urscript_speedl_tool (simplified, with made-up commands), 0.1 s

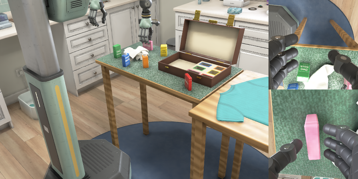R 41 594 1710, -1 100 -1, -55 -1 -83, 33, tips 0 -26 145, 23 24 147, 0 25 147, -23 24 147. L -262 471 1764, 0 100 -1, 72 1 70, 46, tips 0 33 145, 23 -31 147, 0 -32 147, -23 -31 147. Base. Camera 1462, -4 49 87, 100 8 0

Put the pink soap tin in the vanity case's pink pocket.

right: speedl(in_tool([-0.002, 0.003, 0.006, 0.00, 0.00, 0.00]), a=5)
right: rq_move(208)
right: set_thumb([0.000, 0.017, 0.000])
right: set_index([0.000, -0.018, 0.000])
right: set_middle([0.000, -0.015, 0.000])
right: set_ring([0.000, -0.018, 0.000])
left: speedl(in_tool([0.000, 0.000, 0.000, 0.00, 0.00, 0.00]), a=5)
left: rq_move(159)
left: set_thumb([0.000, 0.000, 0.000])
left: set_index([0.000, 0.000, 0.000])
left: set_middle([0.000, 0.000, 0.000])
left: set_ring([0.000, 0.000, 0.000])
set_base([0.000, 0.000, 0.00])
